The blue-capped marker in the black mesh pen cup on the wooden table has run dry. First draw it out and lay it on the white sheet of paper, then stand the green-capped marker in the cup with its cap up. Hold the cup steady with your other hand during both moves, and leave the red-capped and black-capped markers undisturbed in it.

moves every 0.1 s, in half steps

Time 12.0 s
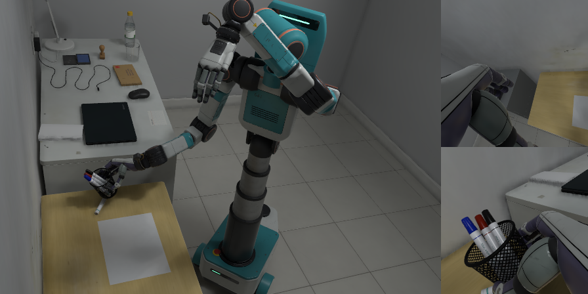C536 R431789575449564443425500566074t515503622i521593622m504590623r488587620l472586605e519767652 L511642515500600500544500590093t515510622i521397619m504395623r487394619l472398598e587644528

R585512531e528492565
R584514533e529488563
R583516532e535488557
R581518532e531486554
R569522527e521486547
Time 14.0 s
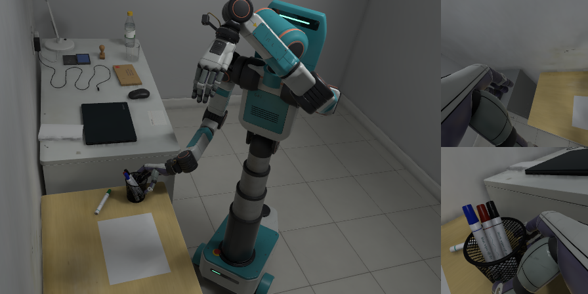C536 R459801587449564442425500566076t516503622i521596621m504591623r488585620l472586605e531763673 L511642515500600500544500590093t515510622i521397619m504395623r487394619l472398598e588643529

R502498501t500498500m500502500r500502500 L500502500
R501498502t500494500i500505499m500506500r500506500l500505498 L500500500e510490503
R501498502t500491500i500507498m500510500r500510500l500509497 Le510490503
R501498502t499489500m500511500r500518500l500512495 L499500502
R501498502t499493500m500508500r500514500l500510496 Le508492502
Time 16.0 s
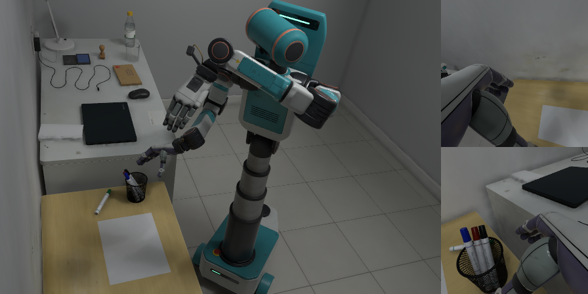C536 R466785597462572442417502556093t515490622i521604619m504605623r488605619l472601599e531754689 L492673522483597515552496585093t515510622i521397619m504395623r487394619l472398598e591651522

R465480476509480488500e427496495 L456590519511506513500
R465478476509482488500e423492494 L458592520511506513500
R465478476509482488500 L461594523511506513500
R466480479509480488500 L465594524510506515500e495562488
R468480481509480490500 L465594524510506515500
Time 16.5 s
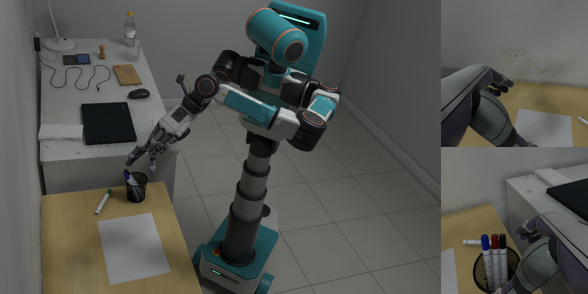C536 R458781591479580443410507542093t515490622i521604619m504605623r488605619l472601599e511751687 L482696527473593525557495582093t515510622i521397619m504395623r487394619l472398598e588669518

R468478481509482490500 L469594525511506513500
R468476481509482488500 L471596525511506513500
R470476482511482489500 L472596526511506513500
R473478485511482489500 L476596529511506513500e501572502
R473478485509480488500 L479596532510506515500e503572505
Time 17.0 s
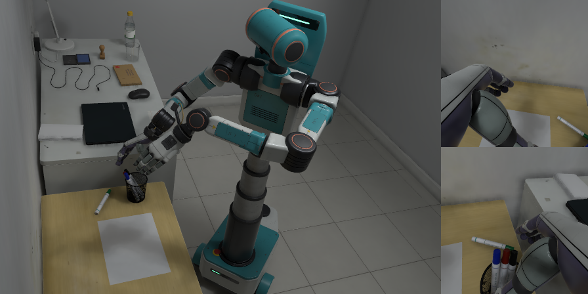C536 R450775586498586449405513527093t515490622i521604619m504605623r488605619l472601599e494746683 L473722535464586536563494578093t515510622i521397619m504395623r487394619l472398598e587689518

R474478487509480490500 L483596533510506515500e504576509
R476480488509482490500 L485598533511508513500e504584516
R476478488509482488500 L489598534513506514500e506592522
R478480490509482488500 L490598537512506516500e510590525
R479480492509482490500 L492596539510506515500e509582529
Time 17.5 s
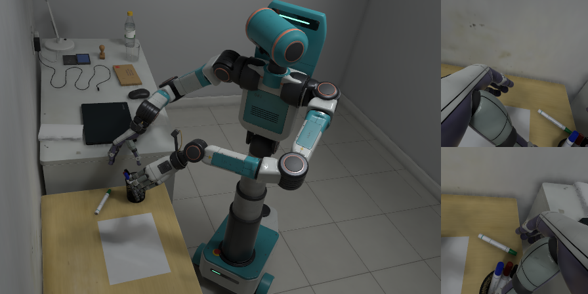C536 R444769582517590459403523509093t515490622i521604619m504605623r488605619l472601599e481738679 L468752546455575549569495572093t515510622i521397619m504395623r487394619l472398598e588712523

R481482493509482490500 L495596542510506515500e510578534
R481484493509482488500 L499594543512508516500
R483484493509480488500 L501596544514508516500
R485484494509480488500 L500594546514506516500
R486488496509484490500 L504592549514506518500
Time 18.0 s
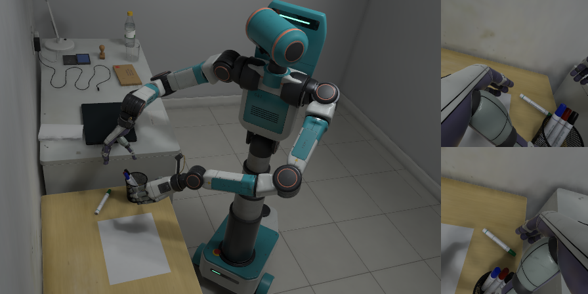C536 R439765581534590472406534495093t515490622i521604619m504605623r488605619l472601599e471730675 L468778559449561561575497566093t515510622i521397619m504395623r487394619l472398598e591733534

R488492497508486492500 L506590549514508518500
R492494498506488493500e480478491 L506576541510506515500
R494494498503492495500 L503552530508504510500
L504530518505502505500
hold
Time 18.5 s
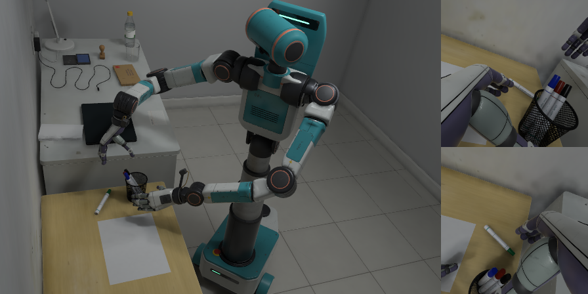C536 R438764581540589479408538489093t515490622i521604619m504605623r488605619l472601599e467725672 L469793567446550567578500563093t515510622i521397619m504395623r487394619l472398598e589741542

hold
L500498500500500500500
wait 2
Rm500499500
Ri498500500m500486501r500493502l500499501
Ri496500500m500464495r500473502l501484506
Ri495500500m501444478r501443487l505457503
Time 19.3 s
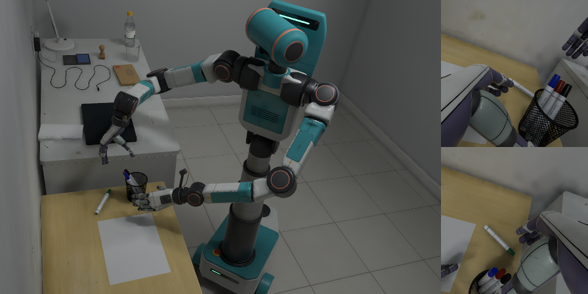C536 R438764581540589478408538489091t515490622i519604619m504588624r488595621l472597601e467725672 L468793567446550568578500563093t515510622i521397619m504395623r487394619l472398598e589741542

Rm502451470r503439466l508440484
Rm502472475r503458460l508452471
Rm501490487r502484475l505475472
Rm500495492r501496491l503492484
Rm500497493r501499497l502498496
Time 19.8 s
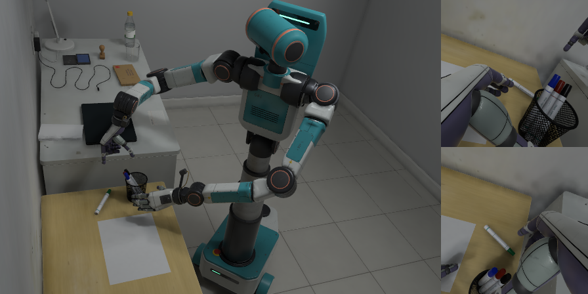C536 R438764581540589478408538489066t515490622i516603619m506538592r491533583l480533575e467725672 L468793567446550567578500563093t515510622i521397619m504395623r487394619l472398598e589741542

R499500502498498499500t500504500i500497501r501499495l502499496 L499504504
R501504502496496499500t500507500i500494502 L494512509
R503508505490496499500t500510500i499491503 L485520519
R505512505482494499500t500510499i499490502 L475528531
R506516508478490498500t500510499i500490502 L468528541
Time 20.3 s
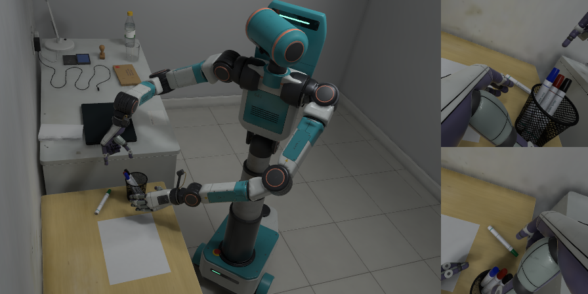C536 R438765581541588474409538484053t515499622i515596621m506537587r492532579l482532571e470728676 L466796570446550568578500563093t515510622i521397619m504395623r487394619l472398598e584742547

R506518510474490497500t500510500i500490502 L465520545
R506518510474490497500t500510500 L468514541
R508516510476490498500t500508500i500492500 L471508538500500500500
R506512508480492499500t500506500i500491500 L478504529
R503508505486496498500t500505500i500495500 L485500519
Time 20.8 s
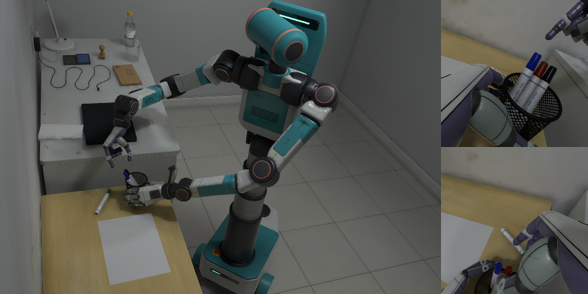C536 R440770583546578458412534466030t515514622i515580623m506537587r492532579l482532571e482736683 L457801582446550568578500562093t515510622i521397619m504395623r487394619l472398598e575743557

R501506502t500505500i500495500 L492500508
R500502500498500499500t500497500 L497498503
Rt500501499i500490499m500499498r500499497l501500498
R502498501t500498500i499499500m501500500r500500499l500501500 L502500501
Rt500503500
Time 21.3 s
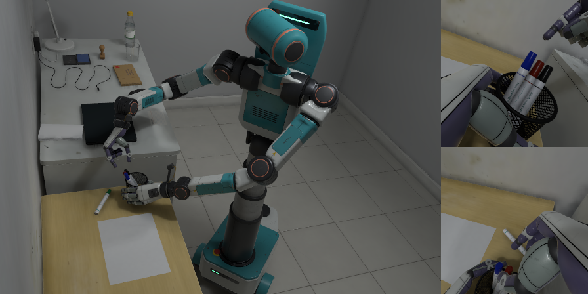C536 R440771583547577456413533464022t515517622i515572622m506536586r492531577l482532570e483737683 L456801583446550568578500562093t515510622i521396619m504395623r487394619l472398598e574743559

Rt500503500m500500501l500500501 Lt500499500i500501500m500501500r500501500l500501500
Rt501505499i501495500m499500500r500499499l501500500 Lt500496500i500504501m500504500r500505500l500503502
Rt500501500i500501500r500499500 Lt500495500m500505500r500505500
Rt500501500 Lt500495500m500505500r500505500
Ri500503500l500500501 Lt500495500m500505500r500505500l500502501
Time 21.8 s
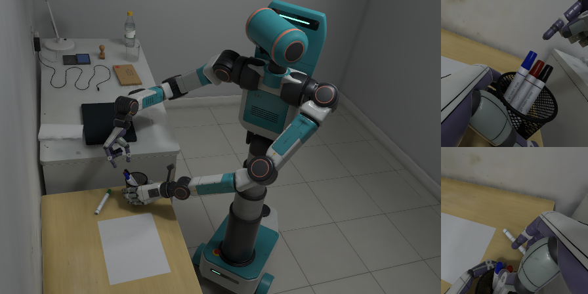C536 R440771583547577456413533464021t515519622i515574623m506536586r492531578l482532570e483737683 L456801583446550568578500562090t515505622i521400620m504400623r488400620l472401600e574744559

Ri500501500 Lt500495500m500505500r500505500l500503502
Lt500495500i500497499m500505500r500504500
Lt500495500m500505500r500504500l500502501
Lt500501500m500505500r500504500l501503501
Lt500501500m500505500r500504500l501504502
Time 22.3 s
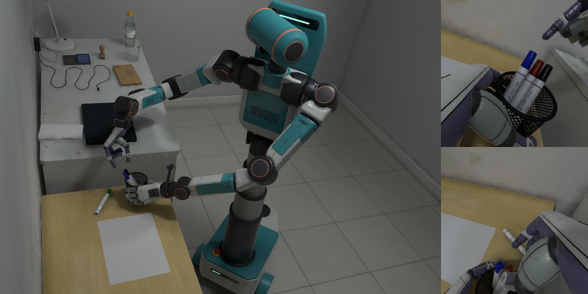C536 R440771583547577456413533464021t515520622i515575623m506536586r492531579l482532571e483737683 L456801583446550568578500562083t515499622i521397619m504407623r488407620l472405602e574744559

Rr500500499 Lt500494500i500502501m500501500r500499500l500501501
Lt500486500i500505502m500502500
Lt501479500i500509503m500504500
Lt501482500m500506500
Lt501481499i500509502m500508500r500501500l500501500
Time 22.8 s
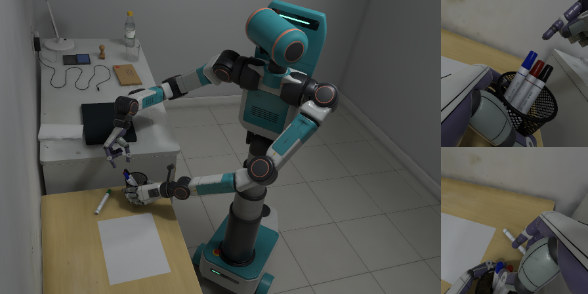C536 R440771583547577456413533464021t515520622i515575623m506536586r492531578l482532571e483737683 L456801583446550568578500562080t515498622i521400620m504408623r488406620l472407603e574744559

Lt501480499m500507500
Li500507502
hold
R504506499t500504500i500497500
R507514496i500496500
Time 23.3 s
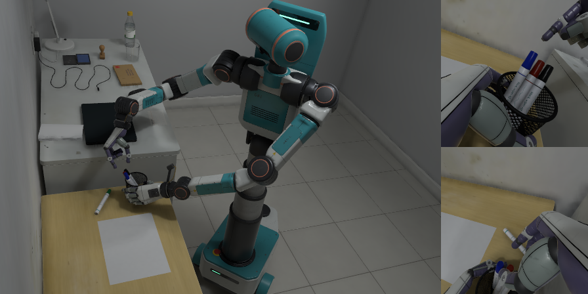C536 R441772583547577456413533464018t515522622i515573623m506536586r492531578l482532571e483737683 L456801583446550568578500563079t515498622i521400620m504408623r488407620l472408603e574744559

R515526491498500501500t500504500i500496500
R520538489t500503500i500496500
R521540489t500501500i500498500
R518534488t500507499i500493499m501499498r500500497l501500498
R513524491t499501500i499499500m501500500r499500500l501500500
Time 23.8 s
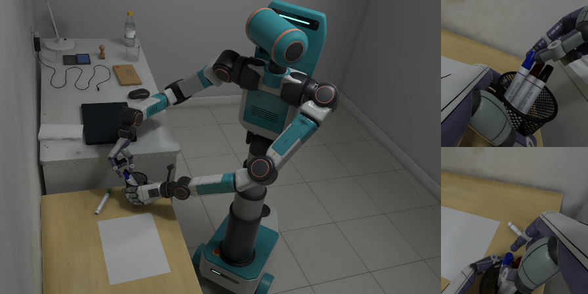C536 R445781580547576456413533464009t515528621i515566623m506536585r492531577l482532569e487742682 L456801583446550568578500563079t515498622i521400620m504408623r488407620l472408603e574744559

R509514496t500502500i500498500
R504506499t500507498i501492499m500499498r500499498l501500499
Rt500499500i500501500m499500501r500501500l500500501
Rt500497501r500501500
Rm500501502r500500501
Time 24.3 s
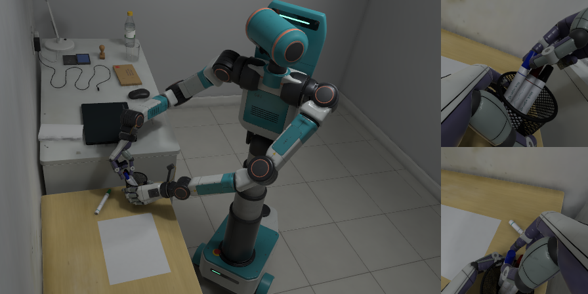C536 R446782580547576456413533464009t515528622i515567623m506536587r491532578l482532570e488743681 L456801583446550568578500563079t515498622i521400620m504408623r488407620l472408603e574744559

Rt500499501i500498500
Rt500504500i501494499
Rt500506500
Rr500500499
Rt500504500i500502500
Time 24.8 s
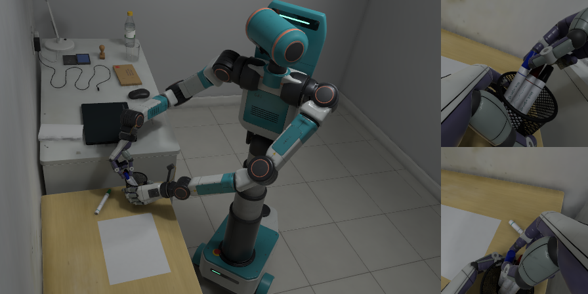C536 R446782580547576456413533464002t515532622i516561622m506536587r491531579l482532571e488743681 L456801583446550568578500563079t515498622i521400620m504408623r488407620l472408603e574744559

Rt500504500
Rt500504500i499503501
Rt500504500i499503501
Rt499500500i500501500
Rt500499500i501497500
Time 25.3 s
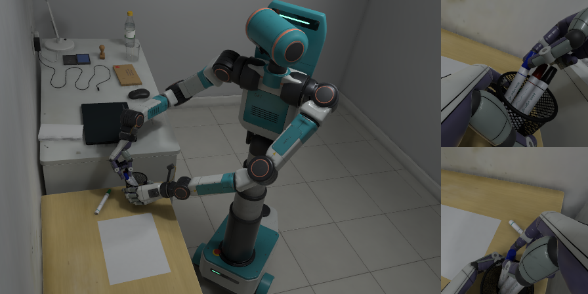C536 R446782580547576456413533464001t515535622i516565623m506536587r491531578l482532571e488743681 L456801583446550568578500563079t515498622i521400620m504408623r488407620l472408603e574743559

Ri500497500
Ri500499500
Ri500498500
Ri501496499
Ri501495499 Lt500480499i499506502
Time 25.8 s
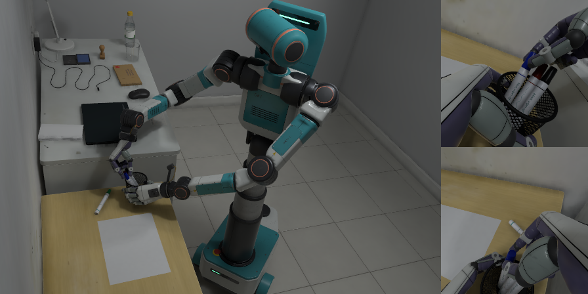C536 R446782580547576456413533464000t515534622i516562622m506536587r491531578l482532571e488743681 L456801583446550568578500562079t515498622i521400620m504408623r488407620l472408603e574744559

Ri499500500
Rt501508497i500497499m500500499r500500499l501500499
Rt501515495i501490498m500498496r500499496l501500497
Rt502518493i503483495m500498496l502499496
R499494502m500498496r500499496l502499496
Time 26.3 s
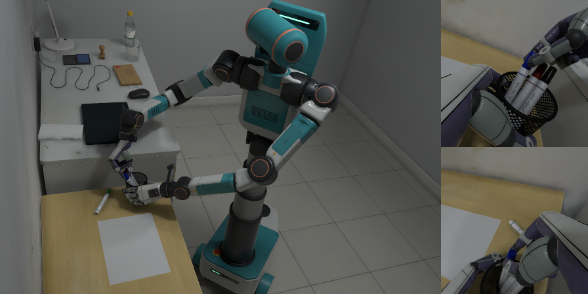C536 R446782580547576456413533464000t515537621i516561622m506535584r491531576l482531568e488743681 L456801583446550568578500563079t515498622i521400620m504408623r488407620l472408603e574744559

R498488501t502517493i503481494m500498496r500499496l502500496
R496474501m500498496r500499496l501500496
R494460500i503482494m500499496r500499496l501499496
R491444502m500499496r500499496l501499496
R487430503m500499496r500499496l501500497
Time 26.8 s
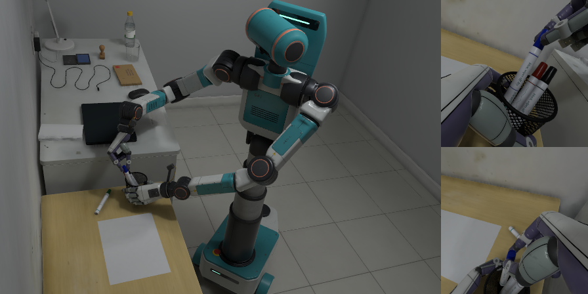C536 R444772580547577456412532464000t515536622i517559622m506533577r492529570l484530560e485740682 L456801583446550568578500562079t515498622i521400620m504408623r488407620l472408603e574744559

R485420502m500499496r500499496l500500498
R485418500m501499496r500499496l500500498
R487424494502500501500
R487436486503498503500m500500497r500500497l500501499
R494462461510494511500
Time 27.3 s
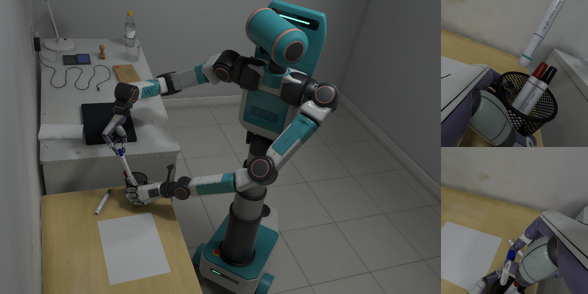C536 R440752578545579458412531464000t515536622i517559622m507532572r492528566l483531557e476732680 L456801583446550568578500563079t515498622i521400620m504408623r488407620l472408603e574744559

R500490436517492515500
R505510419520492520500t503518493m500501498r500501497
R508522415521490522500
R515528413523490523500
R520530410522490525500
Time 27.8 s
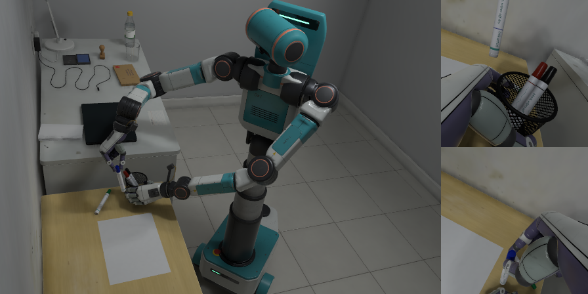C536 R442757559533591477411523462000t515536622i517559622m507533570r492529564l483531557e461724660 L456801583446550568578500563079t515498622i521400620m504408623r488407620l472408603e574744559

R526530408522488525500 Lt499480499i501506502
R530530409524488525500
R532530411524490525500
R533530414522490525500
R536530419522488525500
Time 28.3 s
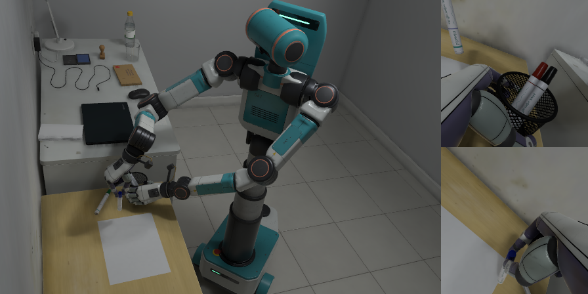C536 R449767533510599504411511456000t515536622i517559622m507533570r492529564l483531557e465732627 L456801583446550568578500563079t515498622i521400620m504408623r488407620l472408603e574744559

R535532422523488523500
R535534424523490523500
R536534427522490525500
R535534431522488525500
R531534436523488523500t504518493i502484495
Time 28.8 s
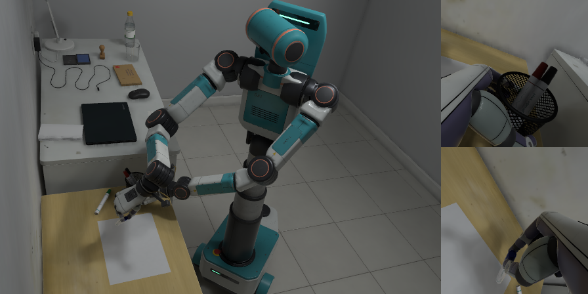C536 R457776513487595527415503448000t515536622i517559622m507533570r492529564l483531557e477732599 L456801583446550568578500563079t515498622i521400620m504408623r488407620l472408603e574744559

R526528449518492519500
R517520465511494513500
R508512484507496506500
R503504495
hold
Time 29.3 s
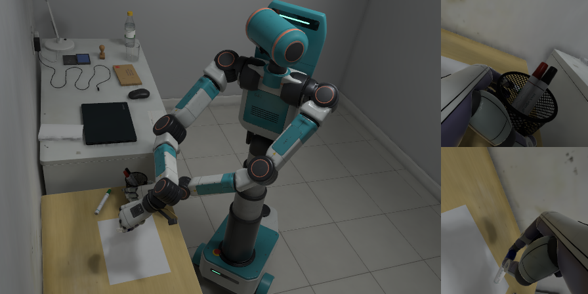C536 R460779507478591534417500445000t517537622i517560622m507533570r492529564l483531557e485730587 L456801583446550568578500563079t515498622i521400620m504408623r488407620l472408603e574744559

hold
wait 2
R502500501
R502502501
Lt501480499i500505501
hold
